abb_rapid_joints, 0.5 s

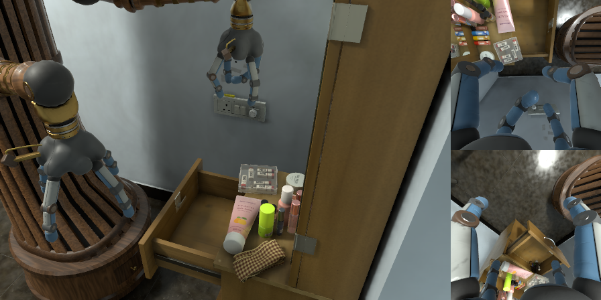R joints 10 -3 10 107 1 -104 -111, 487 -397 345, 0 1 -100, 0 100 1, 195, tips 0 -110 179, 109 0 179, 0 109 179, -109 0 179. L joints -58 45 75 82 -44 -95 28, 695 71 434, -1 0 -100, -73 -69 0, 23, tips 0 60 179, 75 0 179, 0 17 141, -75 0 179. Torso joints 591. Camera 986 -852 911, -28 76 -59, 94 34 0
T_ROB_R: MoveAbsJ [10.5,-2.6,10.3,106.6,0.9,-104.0,-110.7], vmax, fine, tool0;
T_ROB_R: g_MoveTo 195.4;
T_ROB_R: Set_thumb [0.0,-109.6,178.9];
T_ROB_R: Set_index [109.4,0.0,179.0];
T_ROB_R: Set_middle [0.0,109.4,179.0];
T_ROB_R: Set_ring [-109.4,0.0,179.0];
T_ROB_L: MoveAbsJ [-57.9,45.3,74.8,82.2,-43.9,-95.4,27.6], vmax, fine, tool0;
T_ROB_L: g_MoveTo 23.4;
T_ROB_L: Set_thumb [0.0,59.6,178.9];
T_ROB_L: Set_index [74.7,0.0,178.7];
T_ROB_L: Set_middle [0.0,16.7,141.0];
T_ROB_L: Set_ring [-74.7,0.0,178.7];
Set_torso [590.7];

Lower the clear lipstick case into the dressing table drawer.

T_ROB_R: MoveAbsJ [15.0,-1.3,15.4,105.2,0.4,-103.9,-120.3], vmax, fine, tool0;
T_ROB_L: MoveAbsJ [-50.5,48.7,67.0,69.1,-43.7,-91.7,13.2], vmax, fine, tool0;
T_ROB_L: g_MoveTo 13.4;
T_ROB_L: Set_thumb [0.0,60.1,178.7];
T_ROB_L: Set_index [74.3,0.0,179.0];
T_ROB_L: Set_middle [0.0,27.2,119.9];
T_ROB_L: Set_ring [-74.3,0.0,179.0];
